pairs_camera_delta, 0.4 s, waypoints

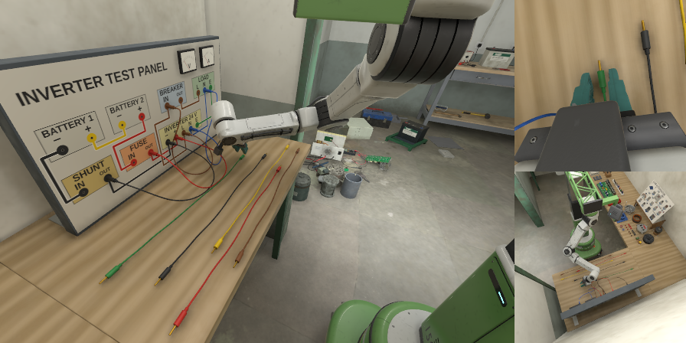R -64 -92 942, 20 38 90, 91 27 -31, 24. Base. Camera 518, 5 -82 -57

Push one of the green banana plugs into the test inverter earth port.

position x=-3 y=+25 z=+18 rotation rx=+0.0 ry=-0.1 rz=+0.0 grip=-6
